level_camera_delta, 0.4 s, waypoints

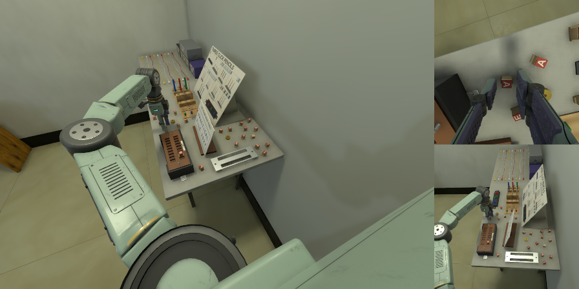R -271 525 600, 0 100 0, -9 0 100, 30. Base. Camera 1345, 0 75 66, 100 0 0

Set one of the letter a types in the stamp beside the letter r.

R500513500500500501500
